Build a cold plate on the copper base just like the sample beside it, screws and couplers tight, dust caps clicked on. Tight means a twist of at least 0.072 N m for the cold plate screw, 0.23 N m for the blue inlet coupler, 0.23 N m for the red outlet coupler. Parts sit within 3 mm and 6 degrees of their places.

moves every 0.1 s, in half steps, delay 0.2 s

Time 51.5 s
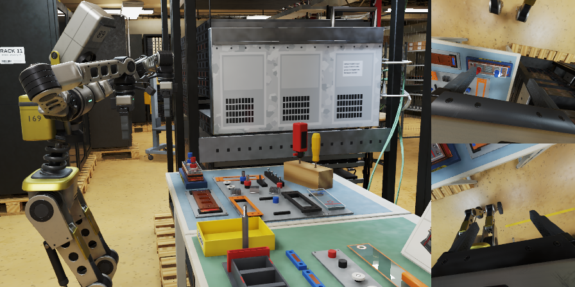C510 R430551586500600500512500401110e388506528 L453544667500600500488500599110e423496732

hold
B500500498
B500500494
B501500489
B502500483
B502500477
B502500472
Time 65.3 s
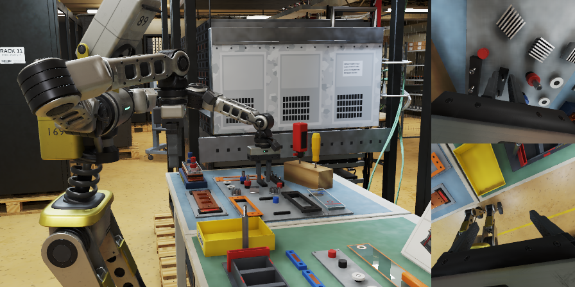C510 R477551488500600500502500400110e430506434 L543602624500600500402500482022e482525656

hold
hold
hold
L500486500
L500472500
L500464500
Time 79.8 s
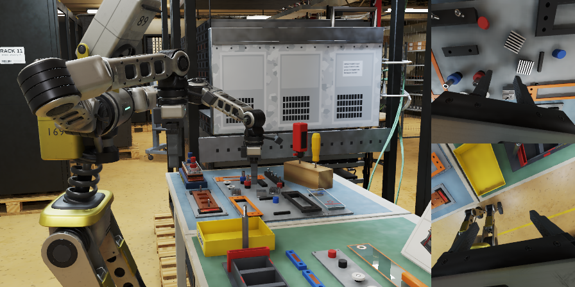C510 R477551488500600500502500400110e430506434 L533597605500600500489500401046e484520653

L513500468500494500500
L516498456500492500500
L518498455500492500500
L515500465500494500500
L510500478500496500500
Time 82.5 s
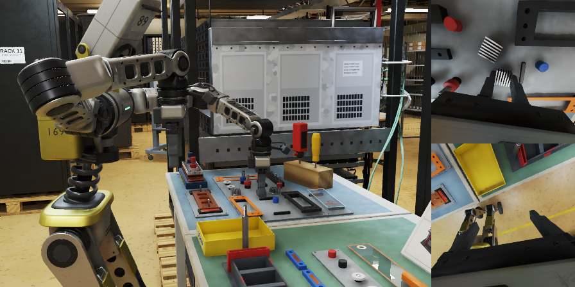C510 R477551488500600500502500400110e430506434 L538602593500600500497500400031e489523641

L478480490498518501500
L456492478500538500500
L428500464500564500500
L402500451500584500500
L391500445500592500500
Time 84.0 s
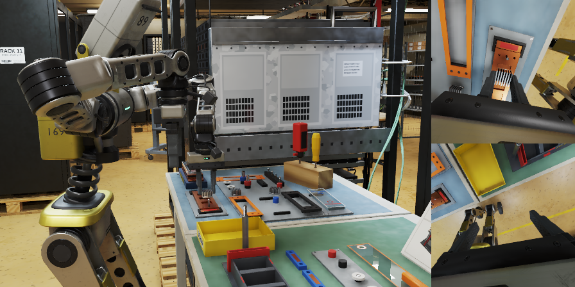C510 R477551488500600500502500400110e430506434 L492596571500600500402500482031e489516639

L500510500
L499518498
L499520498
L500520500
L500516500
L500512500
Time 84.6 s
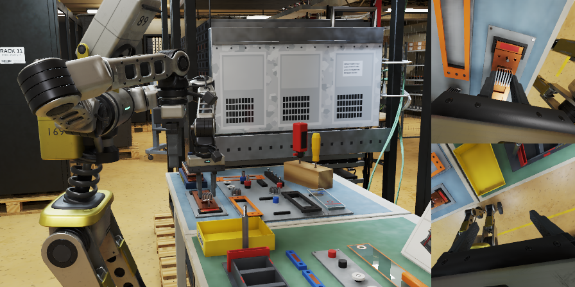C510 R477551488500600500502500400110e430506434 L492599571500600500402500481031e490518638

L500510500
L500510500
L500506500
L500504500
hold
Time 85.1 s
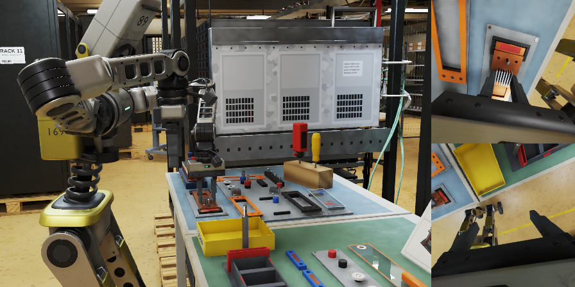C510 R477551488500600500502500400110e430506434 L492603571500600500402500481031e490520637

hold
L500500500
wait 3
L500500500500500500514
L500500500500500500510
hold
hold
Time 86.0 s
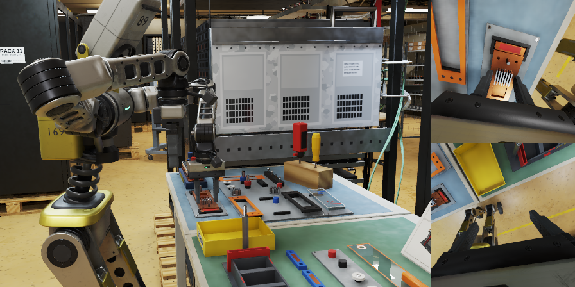C510 R477551488500600500502500400110e430506434 L492603571500600500402500481043e490520637

L500494500
L500482500
L507472506498502501500
L519472524
L537480545500504500505
L557490567500506500500
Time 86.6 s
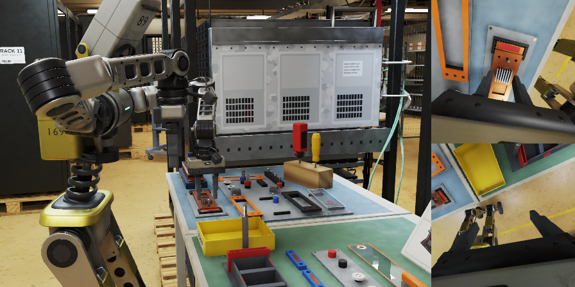C510 R477551488500600500502500400110e430506434 L493599571500600499402500482041e490518639

L571498585501508502500
L576502589500508500500
L568502582502508499500
L550500561502506499500
L529500537
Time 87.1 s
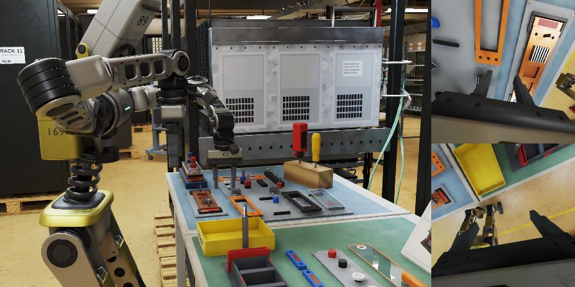C510 R477551488500600500502500400110e430506434 L509597590500600499401499488046e483518654

L513500516
hold
hold
hold
hold
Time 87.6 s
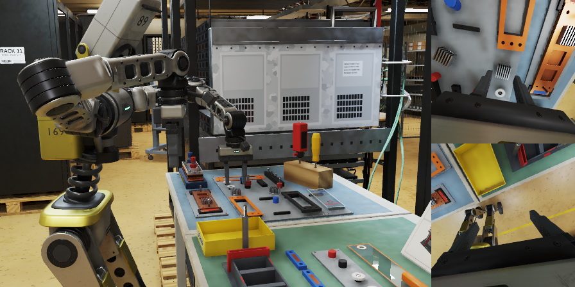C510 R477551488500600500502500400110e430506434 L517597600500600500400500490046e480519658

L500508500500502500500
L500516500
L500522500
L500524500e503504497
L500520500
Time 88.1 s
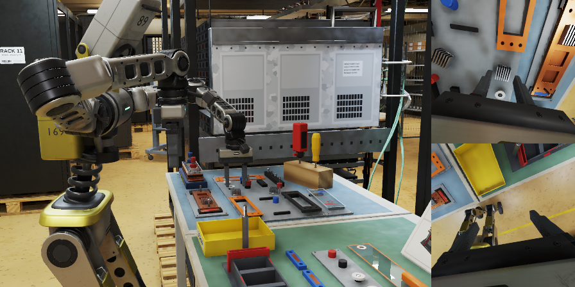C510 R477551488500600500502500400110e430506434 L517599599500600500400500491046e481520658

L502514499
L500510500
L500506500
hold
L500500500500500500460
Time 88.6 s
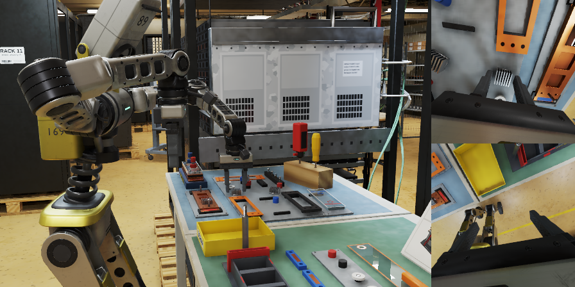C510 R477551488500600500502500400110e430506434 L517603599500600500400500491046e482521656

L500500500500500500460
L500500500500500500463
hold
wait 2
L500486500
L500472500
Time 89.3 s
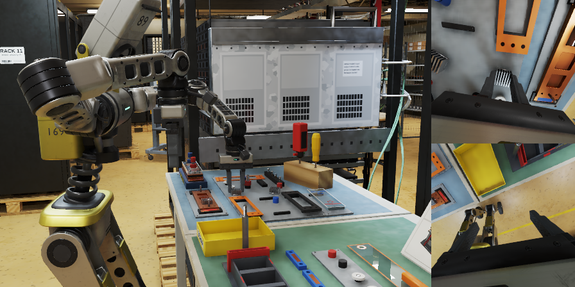C510 R477551488500600500502500400110e430506434 L517603599500600500400500491031e482521656

L500464500
L495468498
L482480488500498500500
L463494475500496500500
L441500460500494500500
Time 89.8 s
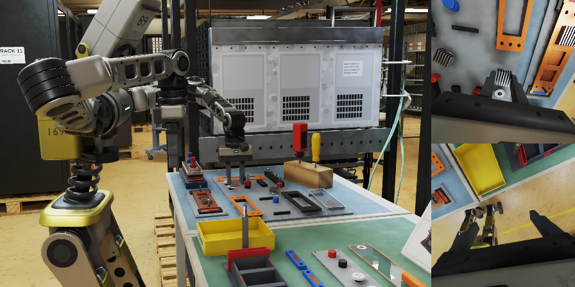C510 R477551488500600500502500400110e430506434 L516596599500600500400500491031e481518657

L426500449500492500500
L421500447500492500500e514486472
L424500450500494500500e516488471
L441500460501494502500
L460500474
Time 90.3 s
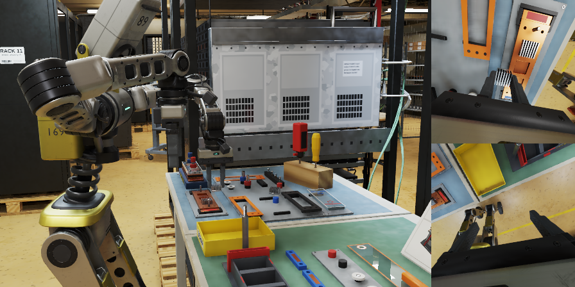C510 R477551488500600500502500400110e430506434 L498596587501600500401501485031e483516654

L479500487
hold
hold
hold
L500508500
L500518500499498498500
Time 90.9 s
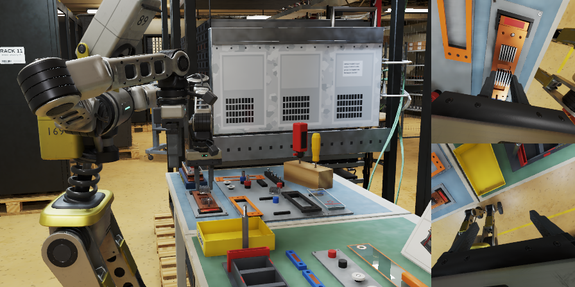C510 R477551488500600500502500400110e430506434 L490596582500600500402500482031e485516649

L500522500
L500520500
L500516500
L502512499
L502510499
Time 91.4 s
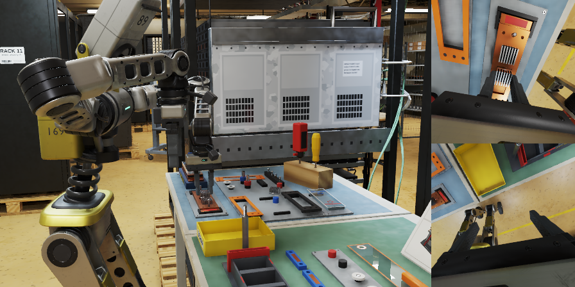C510 R477551488500600500502500400110e430506434 L490600582500600500402500482031e486518649

L500508500
L500506500
L500504500
hold
hold
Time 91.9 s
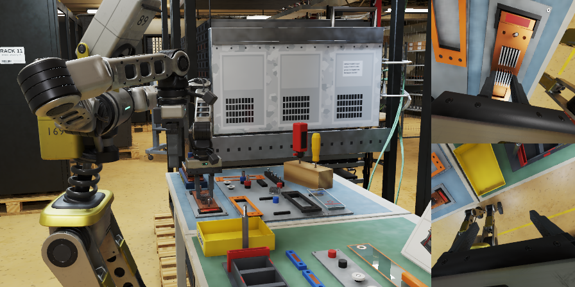C510 R477551488500600500502500400110e430506434 L490603582500600500402500482031e486520648

L500500500
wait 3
L500500500500500500515
L500500500500500500510
hold
hold
L500496500
L500482500
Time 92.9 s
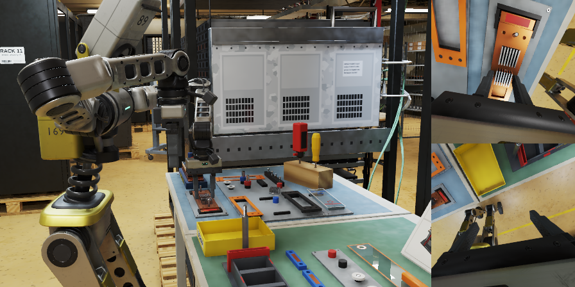C510 R477551488500600500502500400110e430506434 L490603582500600500402500482041e486520648

L505472502500502500500
L521472508500506500500
L546478515500510500505
L576490526500518500500
L602498534500526500500
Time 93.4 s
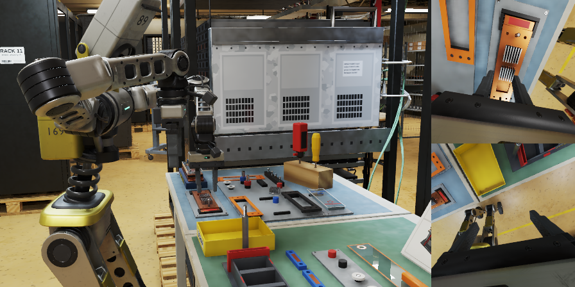C510 R477551488500600500502500400110e430506434 L494597583501600500401500485041e485517650

L617500539500530500500
L625500542500532500500
L627500543500534500500
L625502542499532498500e521516463
L616500537501530497500
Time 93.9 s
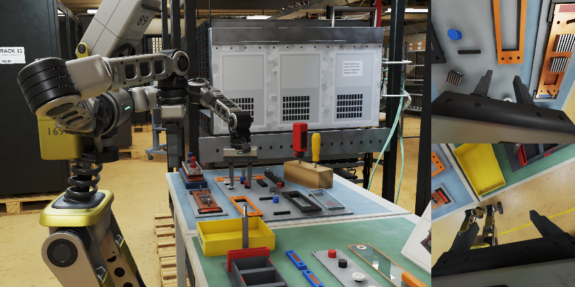C510 R477551488500600500502500400110e430506434 L524596593500600500401500510046e485520651

L596500530501526497500
L566500522501518497500
L538500512501510497500
L517500504
L504502500500502500500
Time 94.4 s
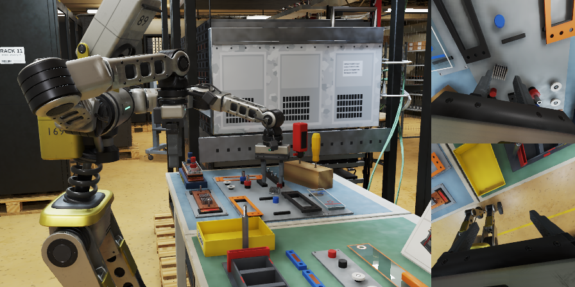C510 R477551488500600500502500400110e430506434 L549596602500600499405500532046e490525640

hold
L499500498
hold
hold
L500508500
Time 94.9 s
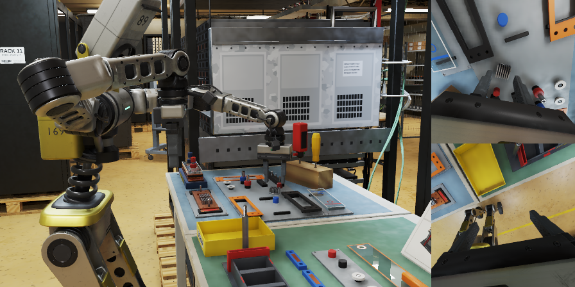C510 R477551488500600500502500400110e430506434 L550596602500600499406500534046e490525639

L499516498
L499522498
L499522498502498499500
L500520500
L500516500500500500500
L500510500
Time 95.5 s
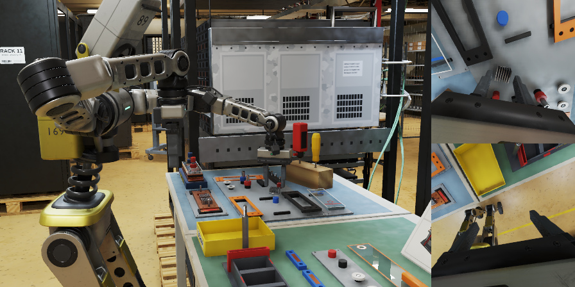C510 R477551488500600500502500400110e430506434 L550601601500600500406500533046e490527638

L500506500
hold
L500500500500500500460
L500500500500500500460
L500500500500500500469
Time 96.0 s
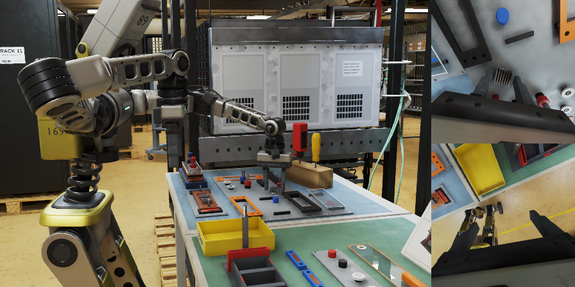C510 R477551488500600500502500400110e430506434 L550603601500600500406500533045e490529637

hold
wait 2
L500484500
L500468500
L500462500
L496468500
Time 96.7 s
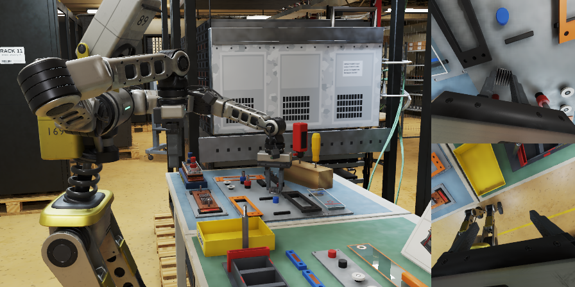C510 R477551488500600500502500400110e430506434 L550602601500600500406500533031e490528638

L477482497500494500500
L454494494500488500500
L424500489500482500500
L398500485500476500500
L382500483501470502500e472472551
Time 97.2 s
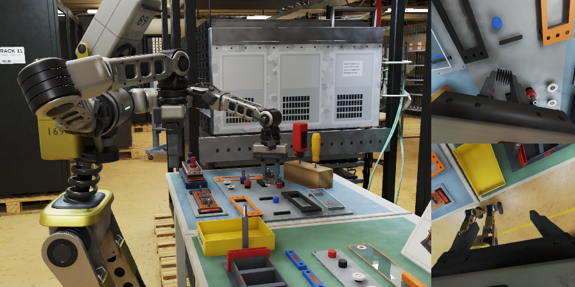C510 R477551488500600500502500400110e430506434 L543596600501600500404501527031e487522646

L373500483499468503500e470474548
L370500482499468503500e474482540
L373500483499470503500e479488531
L383500485501472502500e485490520
L398502485501474502500e492494508
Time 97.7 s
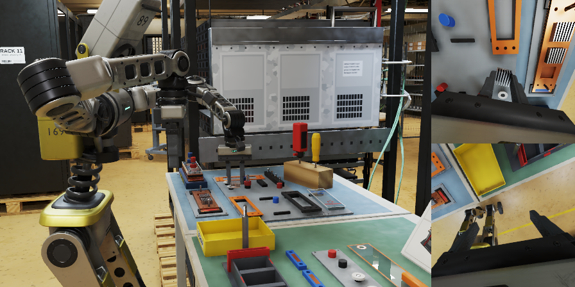C510 R477551488500600500502500400110e430506434 L513596596501600500400501502031e481517657

L425502489501482502500
L456502493500490500500
L480502498500494500500
hold
hold
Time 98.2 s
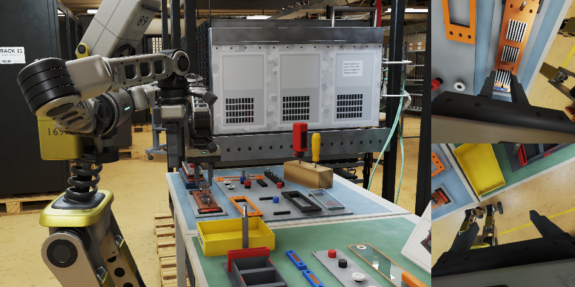C510 R477551488500600500502500400110e430506434 L489596593501600500402501483031e479516660

hold
L502508499
L502516499498500501500
L500520500
L500518500
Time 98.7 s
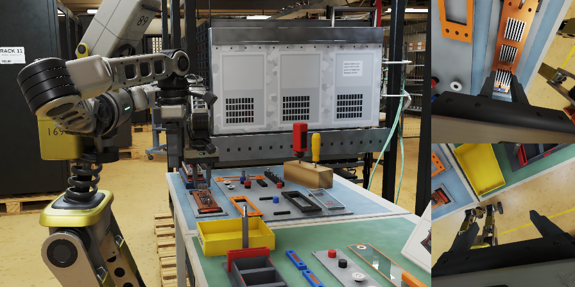C510 R477551488500600500502500400110e430506434 L488597593500600500402500481031e479516660

L500514500
L500512500
L500512500
L500510500
L500506500
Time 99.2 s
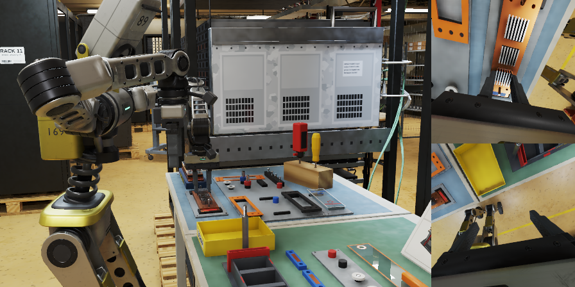C510 R477551488500600500502500400110e430506434 L488602593500600500402500481031e479519659

L500504500
hold
hold
L500502500500500500515
L500502500500500500510
hold
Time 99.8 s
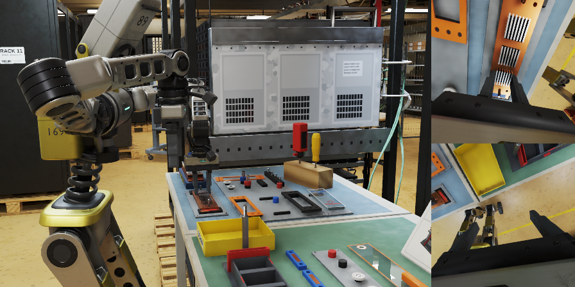C510 R477551488500600500502500400110e430506434 L488603593500600500402500481031e480520659

hold
L500492500
L501478502
L506468508500494500500
L514464522501484502500
